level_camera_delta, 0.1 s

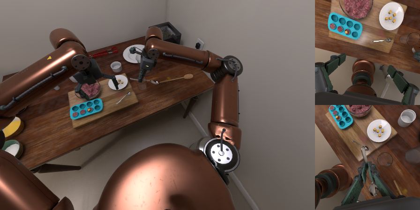R -107 555 491, -35 94 -2, -6 0 100, 9. L -283 493 339, 0 100 0, 90 0 44, 138. Camera 759, 0 88 48, 100 0 0

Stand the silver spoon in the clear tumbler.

R475457527499500525492 L500501500
